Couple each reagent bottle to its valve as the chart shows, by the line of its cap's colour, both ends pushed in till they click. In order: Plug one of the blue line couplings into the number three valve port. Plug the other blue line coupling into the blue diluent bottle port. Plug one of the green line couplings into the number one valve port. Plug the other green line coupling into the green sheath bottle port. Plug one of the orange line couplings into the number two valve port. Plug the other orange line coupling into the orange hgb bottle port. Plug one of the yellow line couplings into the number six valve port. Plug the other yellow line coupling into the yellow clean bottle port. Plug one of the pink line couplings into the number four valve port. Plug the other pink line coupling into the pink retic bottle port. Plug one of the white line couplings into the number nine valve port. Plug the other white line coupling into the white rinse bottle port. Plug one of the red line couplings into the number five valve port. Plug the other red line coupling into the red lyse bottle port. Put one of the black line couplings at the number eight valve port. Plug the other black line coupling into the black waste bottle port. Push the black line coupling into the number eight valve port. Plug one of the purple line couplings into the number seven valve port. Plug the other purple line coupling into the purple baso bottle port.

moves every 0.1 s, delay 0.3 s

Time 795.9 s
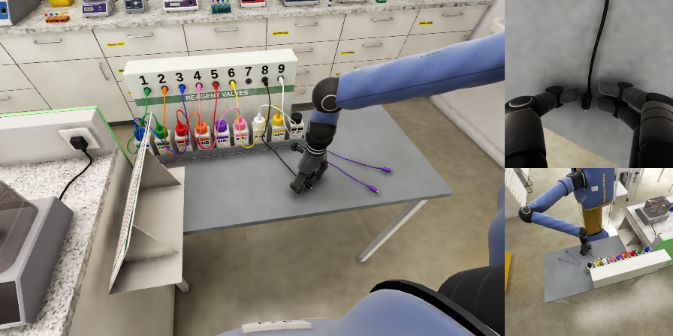C550 R549677378499600500572500569025t500476658i515523660m485523660e643544355

Rt500503500i500495500m500495500
Rt500503500i500495500m500496500
Rt500504500i500495500m500496500
Rt500504500i500495500m500496500
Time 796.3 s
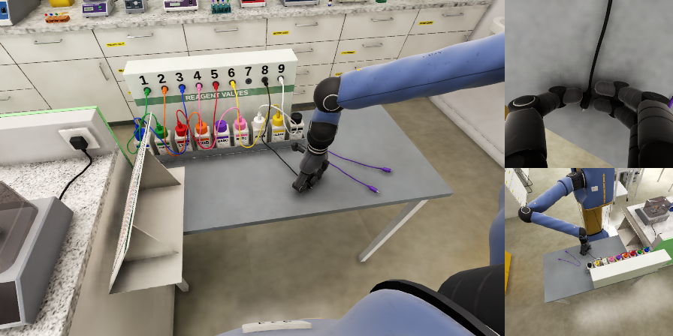C550 R550677378499600500570501571015t500479659i515517660m485517660e644544355

Rt500499500i500495500m500500501
R499499499t500502499i500498499m500498499
Rt500507496i500494497m500494497
Rt500513493i500492495m500491495
